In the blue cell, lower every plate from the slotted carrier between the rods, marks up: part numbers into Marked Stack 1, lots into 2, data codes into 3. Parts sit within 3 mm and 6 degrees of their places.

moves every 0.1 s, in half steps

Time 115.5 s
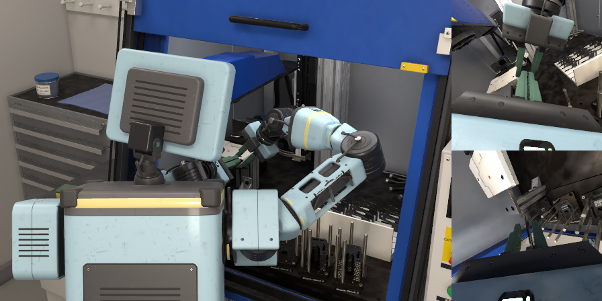C524 R497711694445574538552566447023e573670610 L496707685561514578552567447002e395735653

R577484509488520497500 L499504494505504511500
R602500527480532496500 L498512490508508523500
R617518541477544493500 L496518486511512534500
R625530540474548492500 L494520483513514543500
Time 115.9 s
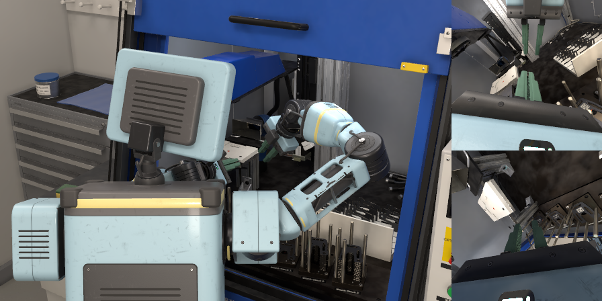C524 R518711699456581539540557428023e574670607 L495709683563520575538577449002e392731654

R626532531474550492500 L495520478513516544500
R628534521474550492500 L495522478514516546500
R628536512473552493500e496504511 L493524479514516546500
R628540502472554491500 L493522479514516546500
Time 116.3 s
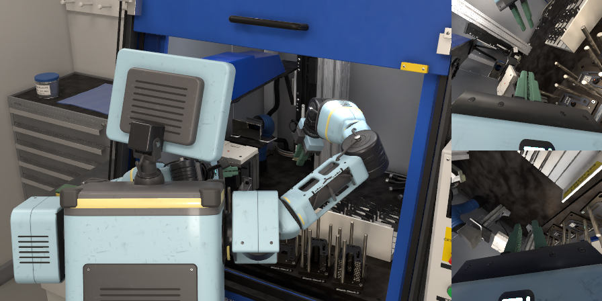C524 R545718704474590535512539409023e573670609 L494714678562533571503589455002e389721658

R626542494472554491500 L492522482514516546500
R622542483472554491500 L492522482514516546500e500444509
R617544472472554491500 L491522480514514546500
R607546461471554489500 L492522482513514543500
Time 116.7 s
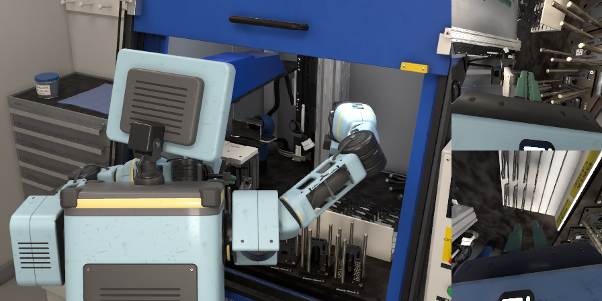C524 R571727701491597522475519405023e572671611 L492719674556546568467589467002e389710659

R598548454472554491500 L493522485509512535500
R581552450473550493500 L496522491506508524500
R566552451477544493500 L498518495503504512500
R543546465484530494500 L499510498502502504500
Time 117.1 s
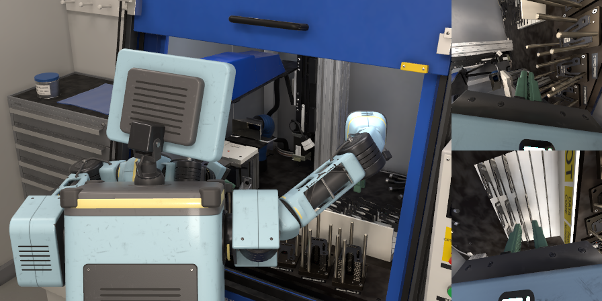C524 R589738691501600503443503418023e572673614 L491723672551553567449582474002e390706659

R524534480489516496500
R507520492495506498500
hold
hold
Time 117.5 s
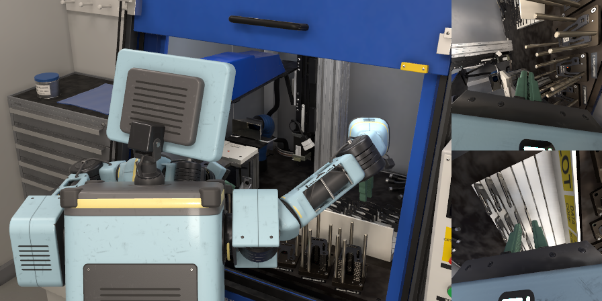C524 R592743688503600498437501423023e572675615 L491724672552553567449582474002e390707659

hold
R500508500500496500500 L499504498
R498520501500490500500 L499510498
R497536499500484500500 L499530498
R499546498500484500500 L500552500
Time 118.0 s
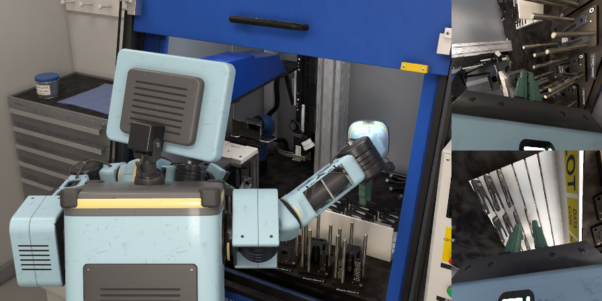C524 R592747688503600498442501418023e572677615 L491727672552553567449582474002e390708659

R502552499500490500500 L501572502502498495500
R502554499500494500500 L501584502501494488500
R502552499 L502590505502488475500
R502546499 L505586506502484462500
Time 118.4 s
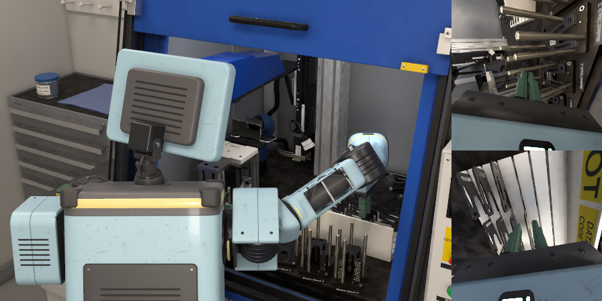C524 R592759688503600498447500415023e573681616 L491744672553547570458587473002e388722658

R500534500 L505578506503482457500e489596470
R500522500 L503566507503482459500e493584466
R501510502e503510501 L502548504502488471500e497560473
R502506499500500500478 L503530501499494483514
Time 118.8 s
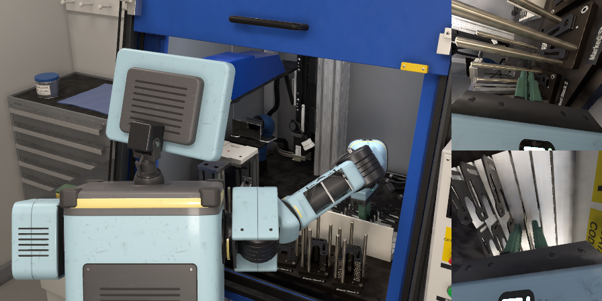C524 R592764688503600499447501415023e573684617 L492758674555531577488595471002e387740651

L503512501499496494500
hold
L500500500500500500500
R498496501
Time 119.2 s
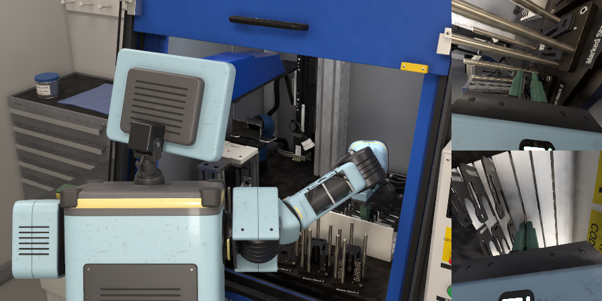C524 R593764688503600499447501416003e574684617 L492760674555529578491595471016e387742650

R498486501 L502500495
R500470500 L507500486
R500438500 L512498477
R497406499 L513494470
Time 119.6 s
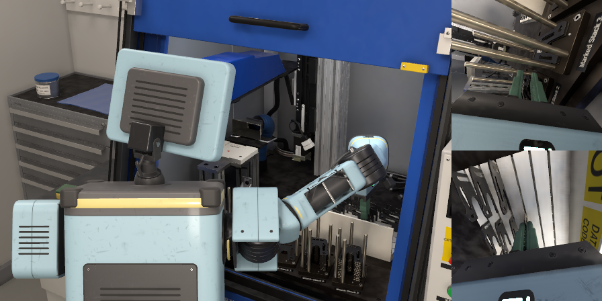C524 R593757688503600499447501415002e574681616 L493760671555529578491595471016e389743650

R491390504502496504500 L507476473
R479390512504490505500 L502452479500500500503
R452408530511476510500 L499418487e514462516
R424428545517464514500 L498392495500500500504e515446524
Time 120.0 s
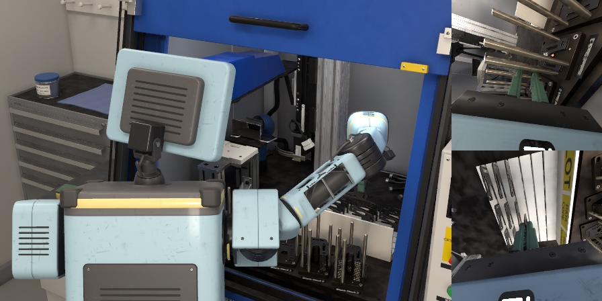C524 R587735691499600503455503411002e572673614 L494750666555529578491595471019e392740651

R403448552523454518500 L498382501497500499500e515442524
R389460550525448522500 L500386504493502499500e513444518
R379468543526446523500 L499400512483506497500
R371472536528446523500 L496418520471510493500
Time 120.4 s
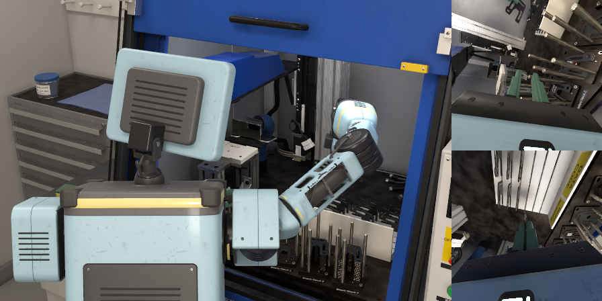C524 R564725701481597517489515402002e570671614 L494725667557534575492593464021e394728655

R369476526528448523500e505514502 L493434527460514489500
R367476516528448523500 L493440527455516487500
R366480505526446523500 L493442527453516488500
R364476495526446523500 L493440527454516490500
